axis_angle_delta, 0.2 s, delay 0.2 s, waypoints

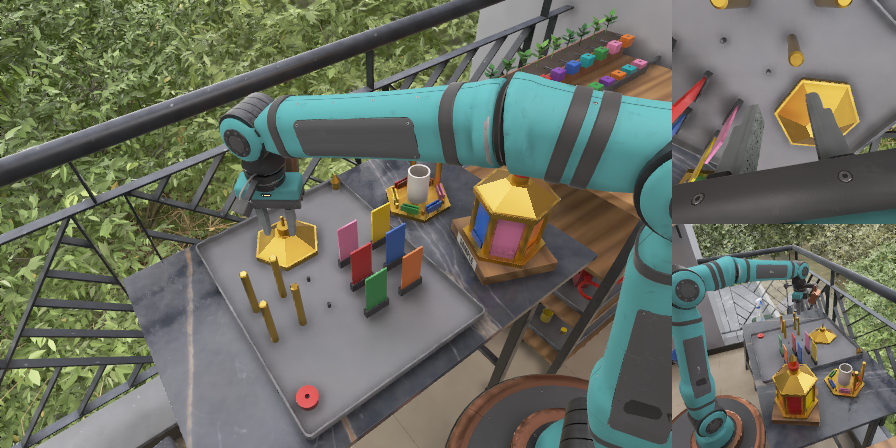R 582 388 910, 1 -1 -100, 50 86 0, 38. Camera 4 480 1479, 67 -24 -71, -40 -91 -8

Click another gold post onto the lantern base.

position: -1.3 2.9 -3.7; rotation: 0.81 0.59 -0.04 0.8
